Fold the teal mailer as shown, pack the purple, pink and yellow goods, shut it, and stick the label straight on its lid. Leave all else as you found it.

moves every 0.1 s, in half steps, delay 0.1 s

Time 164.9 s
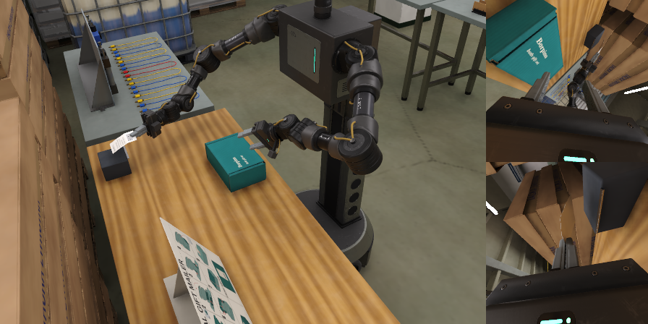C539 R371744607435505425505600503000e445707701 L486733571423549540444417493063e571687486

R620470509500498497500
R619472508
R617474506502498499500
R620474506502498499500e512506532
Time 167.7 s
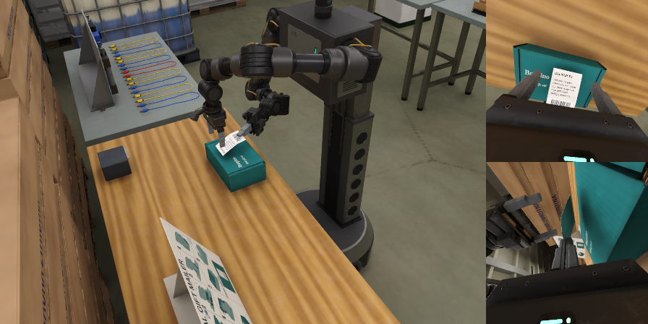C539 R479746597438513423512599506000e501754706 L458740587500600501456500590096e501644551

R497500503 L497500503
hold
L500500500
hold
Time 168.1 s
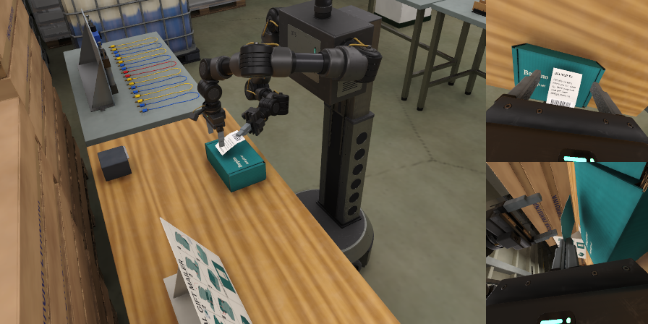C539 R479746598438513423512599506000e501754706 L458740588500600501455500590096e501644552

hold
R502514496 L512528505498502501460
R505528493 L522556510498504501460
R505534496499498498500 L523570511500502500460
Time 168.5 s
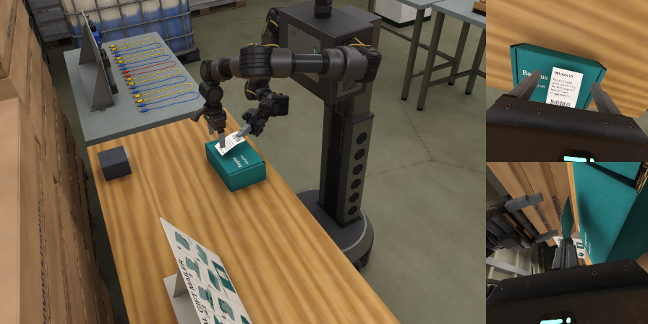C539 R479748598438513423512599506000e501754706 L459744588500600500456500590089e501645551

R504530499 L516564510500500500460
R504530502 L512556508500500500469
R505528503 L508546503e495526507
R504518502 L504534502
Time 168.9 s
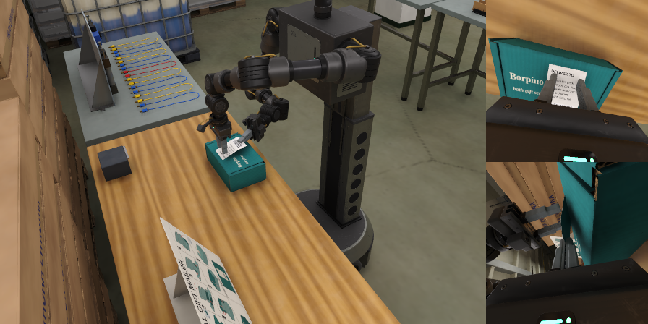C539 R480754597439512422513599506000e501754708 L462757590500600500457500590036e499655552

R503508500501500502510 L501524502
R500500500501500502509 L500514500
R500496500
R500496500
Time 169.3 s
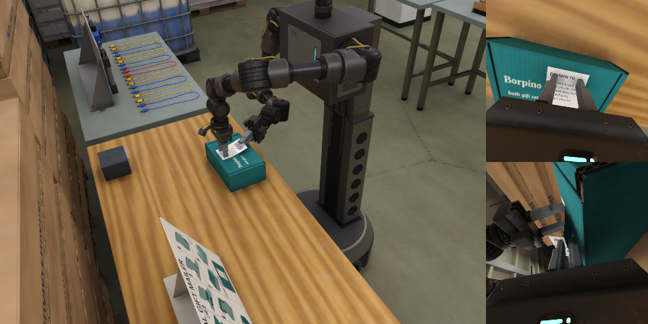C539 R480756598439512422512599506009e501754708 L463760590500600500457500590036e499657553

R503498503
R512498514
R521498527 L500506500
R527494537 L504494502
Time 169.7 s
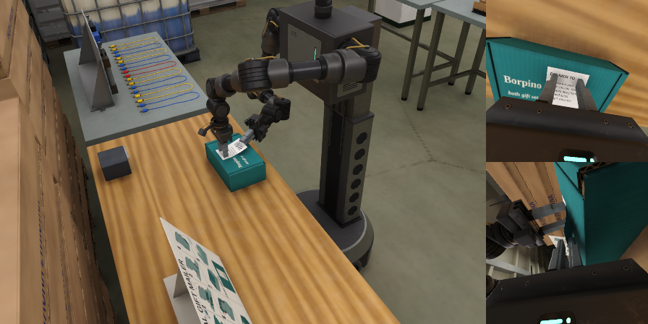C539 R482755599439512422512599506009e502754709 L463760590500600500457500590036e499657553

R527490546e519496537 L512480505
R509484559e498484552 L533478516
R485482574e479470569 L547488523
R472482583e468460582 L540512518
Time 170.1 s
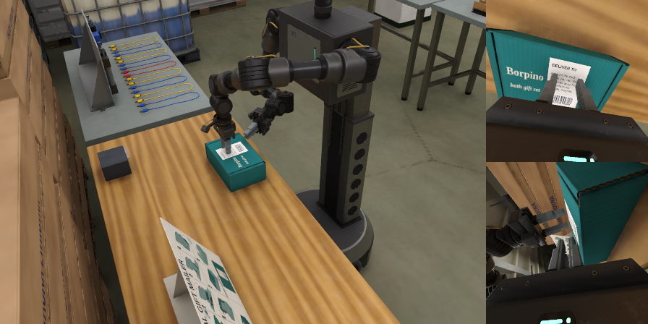C539 R485752613439513422512599506009e504751722 L469757593500600500457500590036e499655551

R470484577e470456577 L519528510
R480490547 L505524503
R492496518 L503508500
L507492502
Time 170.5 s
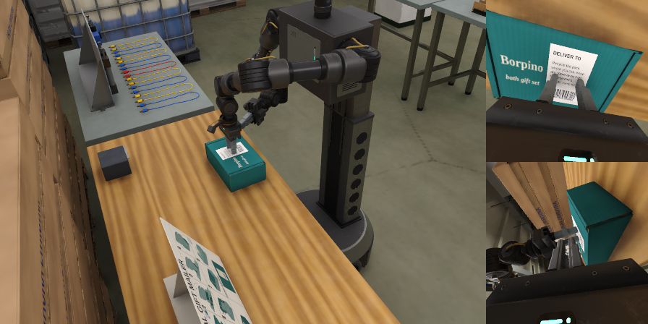C539 R481750623439513422512599506009e500745733 L471760594500600500457500590035e499657551

L515480505
L530478516
L545490524
L540512518
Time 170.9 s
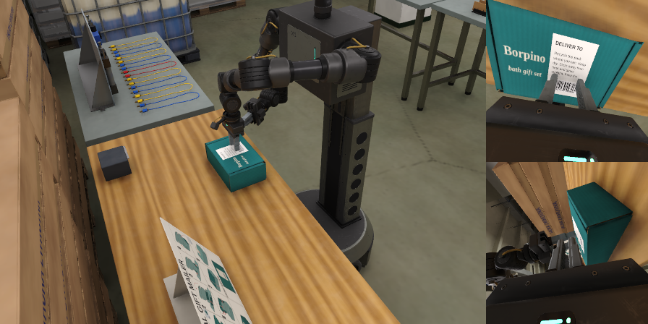C539 R481750623439512422512599506009e500745733 L477757597500600500457500590036e500655550

L521528508
L507524502
L500506500
L500484500
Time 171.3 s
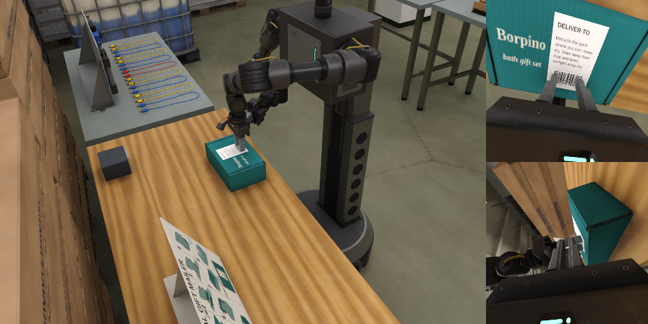C539 R481750623439512422512599506009e500745733 L480760598499600500457500590036e499657551

L500466500
L500468500
hold
hold
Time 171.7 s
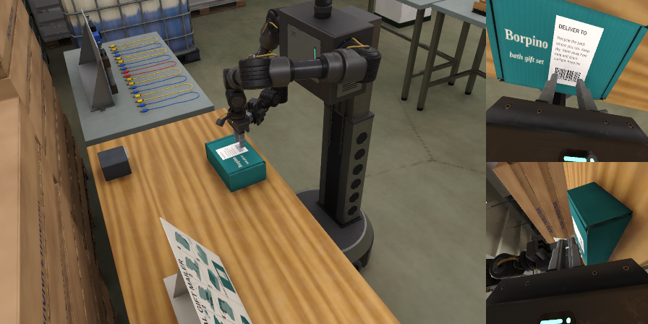C539 R481750623439512422512599506009e500745733 L480755598500600500457500590036e500654550

hold
hold
hold
R503500497 L502500499
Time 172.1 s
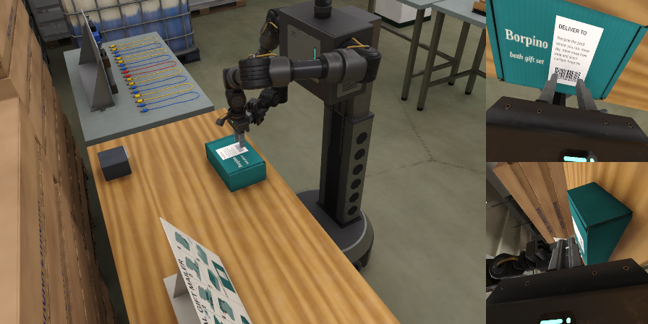C539 R481750623439512422512599506009e500745733 L480755598500600500457500590036e500654550

L503500497
hold
R502500499
hold
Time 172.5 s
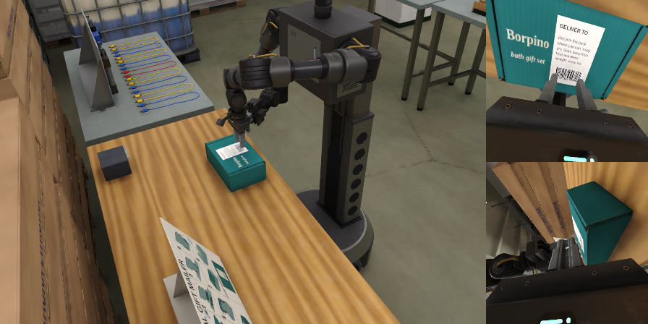C539 R481750623439512422512599506009e500745732 L480755598500600500457500590036e500654550

hold
R477476544500500500540 L507474472500500500534
R461454580500500500540 L515450441
R469462565500500500540 L519440428e535442437
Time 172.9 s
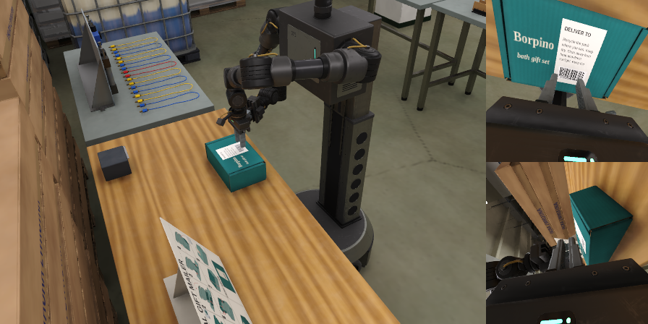C539 R477746631439513422512599506023e496739741 L481750592500600500457500590044e502649544

R489486523500500500540 L520442429
R498498501500500500532 L519440428
L517444432
L513464457
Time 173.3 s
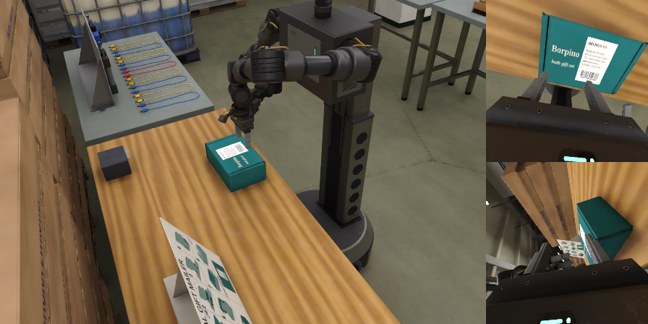C539 R476744634439513422513599506070e495735744 L485740579499600500457500590070e509641534

L505486485
hold
hold
hold
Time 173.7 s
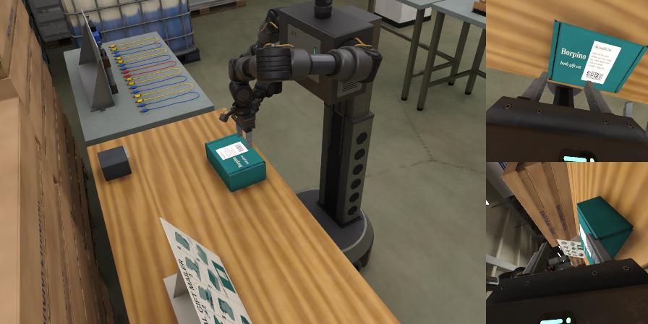C539 R476744634439513422513599506070e495736744 L486737576500600500457500590070e513637529

hold
hold
hold
hold
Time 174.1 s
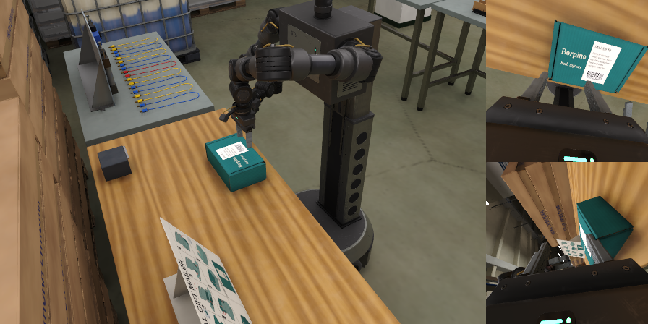C539 R476744634439513422513599506070e495736744 L486737576500600500457500590070e513637529

hold
hold
hold
hold
hold
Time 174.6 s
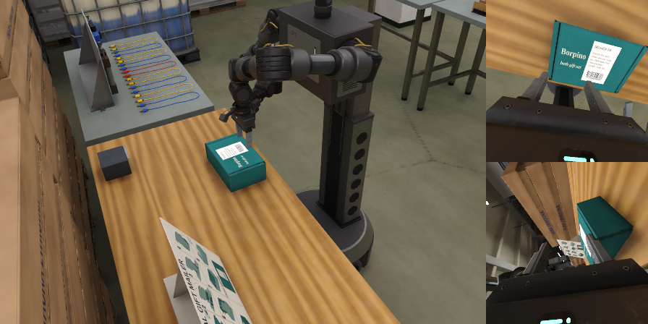C539 R476744634439513422513599506070e495736744 L486737576500600500457500590070e513637529

hold
hold
hold
hold
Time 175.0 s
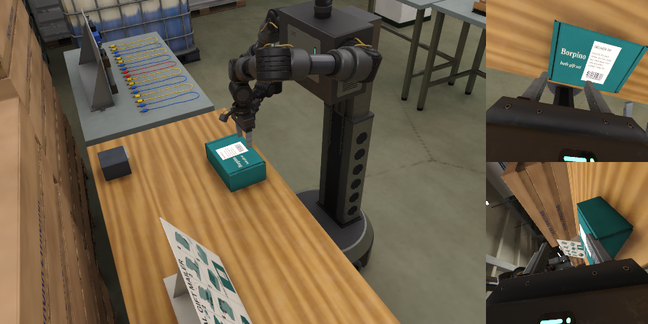C539 R476744634439513422513599506070e495736744 L486737576500600500457500590070e513637529

hold
hold
hold
hold
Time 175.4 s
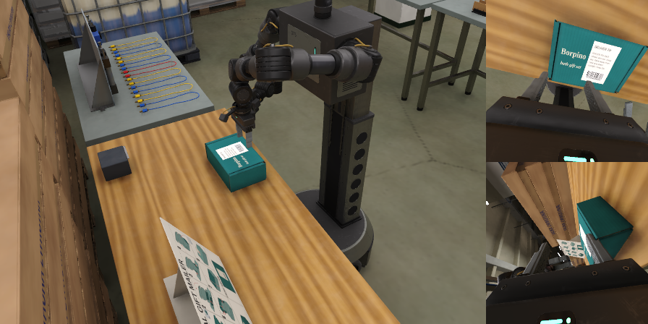C539 R476744634439513422513599506070e495736744 L486737576500600500457500590070e513637529

done
